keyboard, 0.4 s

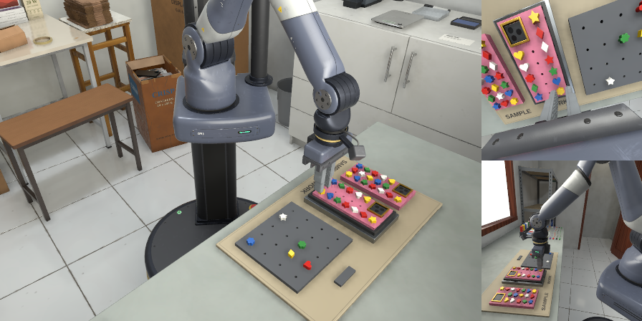R 182 584 709, 0 100 0, -72 0 -70, 17. Base. Camera 1470, 0 59 81, 100 1 0

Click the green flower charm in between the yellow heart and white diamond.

> a28 r3 s66 e9 z4
